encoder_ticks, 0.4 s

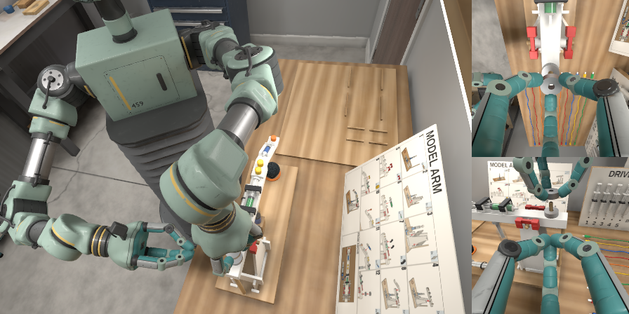R joints 60 33 -51 102 -106 45 -89, 588 14 243, 38 90 -22, 76 -44 -49, 0, tips 0 -8 146, 6 4 147, -7 4 147. L joints 110 10 -96 47 -119 125 81, 627 105 281, 2 0 -100, 5 100 0, 24, tips 0 21 146, 17 -10 146, -18 -10 146. Torso joints 361. Base. Camera 806 132 799, -59 6 -81, 29 95 -13
2734,2422,1465,3211,845,2560,1041,0,0,-8,146,6,4,147,-7,4,147,3299,2160,958,2583,698,3473,2971,24,0,21,146,17,-10,146,-18,-10,146,361,0,0,2048

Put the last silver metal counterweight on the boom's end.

2734,2422,1466,3211,845,2560,1041,0,0,-3,144,2,2,144,-2,0,144,3298,2161,955,2591,696,3473,2975,10,0,16,144,10,-7,143,-11,-6,143,361,0,0,2048
